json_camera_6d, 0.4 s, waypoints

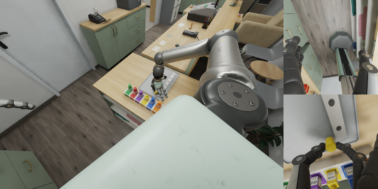R 123 -24 810, 5 59 80, 65 59 -47, 18, tips 0 -19 145, 23 98 133, 0 17 146, -23 96 134. L -481 84 329, 0 54 84, 79 -52 34, 126, tips 0 76 145, 23 -74 147, 0 -74 147, -23 -74 147. Base. Head -38 57. Camera 1576, 0 -54 -84
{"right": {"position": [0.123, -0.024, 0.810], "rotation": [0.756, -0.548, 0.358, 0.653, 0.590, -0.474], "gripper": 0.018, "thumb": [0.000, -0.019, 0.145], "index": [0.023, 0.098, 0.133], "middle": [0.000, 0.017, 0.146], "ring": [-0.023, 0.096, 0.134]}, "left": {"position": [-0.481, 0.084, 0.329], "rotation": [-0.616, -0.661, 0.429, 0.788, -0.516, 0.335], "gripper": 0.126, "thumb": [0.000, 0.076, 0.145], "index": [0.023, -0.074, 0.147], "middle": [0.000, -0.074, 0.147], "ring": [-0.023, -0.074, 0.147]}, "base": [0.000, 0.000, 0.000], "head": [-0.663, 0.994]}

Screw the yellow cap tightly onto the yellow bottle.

{"right": {"position": [0.100, -0.036, 0.758], "rotation": [0.275, -0.805, 0.526, 0.959, 0.190, -0.211], "gripper": 0.003, "thumb": [0.000, -0.002, 0.138], "index": [0.023, 0.089, 0.140], "middle": [0.000, -0.007, 0.135], "ring": [-0.023, 0.089, 0.140]}, "left": {"position": [-0.481, 0.084, 0.329], "rotation": [-0.616, -0.661, 0.428, 0.788, -0.516, 0.335], "gripper": 0.126, "thumb": [0.000, 0.076, 0.145], "index": [0.023, -0.074, 0.147], "middle": [0.000, -0.074, 0.147], "ring": [-0.023, -0.074, 0.147]}, "base": [0.000, 0.000, 0.000], "head": [-0.662, 0.994]}
